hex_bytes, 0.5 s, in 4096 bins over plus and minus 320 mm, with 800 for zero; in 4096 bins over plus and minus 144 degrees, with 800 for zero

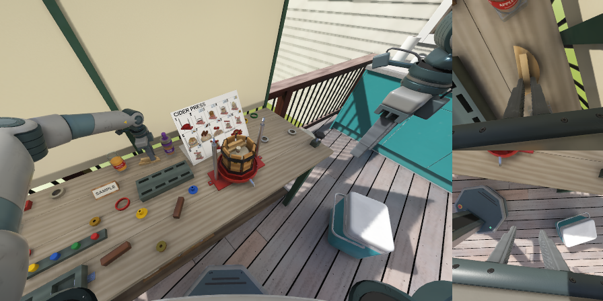R 373 291 288, 0 100 0, 86 0 51, 49. L -411 636 558, 0 100 0, -31 0 95, 13. Base. Head -1 46. Camera 667, 0 72 69, 100 0 0

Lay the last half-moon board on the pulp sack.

8008008008008008009DA80780263E800800800FF8800800800800800
